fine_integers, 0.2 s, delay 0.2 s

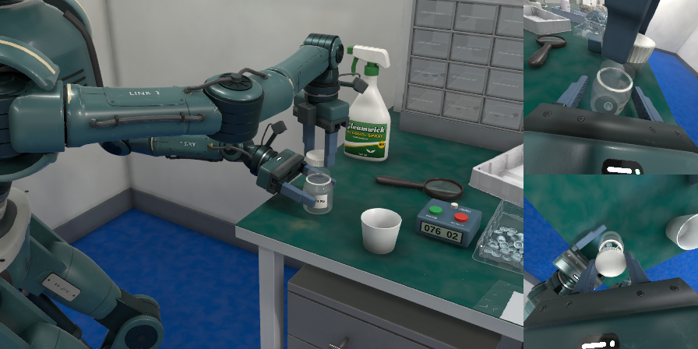R 554 51 120, 0 0 -100, 43 -90 0, 49. L 557 48 40, 71 -66 -25, -68 -73 0, 79. Camera 252 -954 607, 16 88 -45, 98 -19 -2
55405,5052,12021,-30641,-6849,2,4938,55728,4789,3996,20315,-7994,15691,7949

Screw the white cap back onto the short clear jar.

55420,5037,12030,-30641,-6840,-3,3971,55724,4739,4011,20323,-8001,15672,3949
